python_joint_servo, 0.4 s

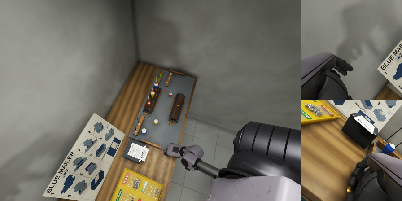R joints -37 3 92 32 -21 -42, 173 -250 -2, 1 -1 -100, 95 30 1, 4, tips 16 31 108, 22 57 109, 5 44 71, -11 40 62, -27 38 56. L joints 3 26 131 21 -94 17, 450 340 396, 0 0 -100, -100 0 0, 96, tips 15 12 123, 26 -105 124, 5 -106 125, -16 -106 122, -40 -102 103. Torso joints 751. Base. Head -54 60. Camera 199 -54 987, 29 -40 -87, -81 -58 0
right.servo_j([-0.642, 0.046, 1.600, 0.555, -0.369, -0.734])
right.gripper.move(0.004)
right.move_thumb(0.016, 0.031, 0.108)
right.move_index(0.022, 0.057, 0.109)
right.move_middle(0.005, 0.044, 0.071)
right.move_ring(-0.011, 0.040, 0.062)
right.move_little(-0.027, 0.038, 0.056)
left.servo_j([0.052, 0.452, 2.284, 0.371, -1.635, 0.291])
left.gripper.move(0.096)
left.move_thumb(0.015, 0.012, 0.123)
left.move_index(0.026, -0.105, 0.124)
left.move_middle(0.005, -0.106, 0.125)
left.move_ring(-0.016, -0.106, 0.122)
left.move_little(-0.040, -0.102, 0.103)
torso.move(0.751)
base.move(0.000, 0.000, 0.000)
head.move(-0.948, 1.052)

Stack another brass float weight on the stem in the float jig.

right.servo_j([-0.669, 0.047, 1.654, 0.513, -0.399, -0.688])
right.gripper.move(0.001)
right.move_thumb(0.016, 0.034, 0.107)
right.move_index(0.022, 0.055, 0.108)
right.move_middle(0.005, 0.043, 0.069)
right.move_ring(-0.011, 0.041, 0.062)
